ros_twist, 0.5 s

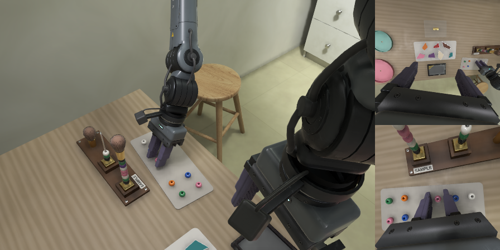R 286 -346 22, 39 -15 -91, -35 -94 0, 30. L 536 14 375, 4 -17 -98, -53 -84 12, 94. Base. Camera 753 34 759, -60 -36 -71, -52 86 0

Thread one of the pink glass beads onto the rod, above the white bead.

right_twist: {linear: {x: 0.000, y: 0.001, z: -0.002}, angular: {x: -0.02, y: -0.01, z: 0.00}}
right_gripper: {position: 0.013}
left_twist: {linear: {x: 0.000, y: 0.000, z: 0.000}, angular: {x: 0.00, y: 0.00, z: 0.00}}
left_gripper: {position: 0.094}
cmd_vel: {linear: {x: 0.000, y: 0.000}, angular: {z: 0.000}}
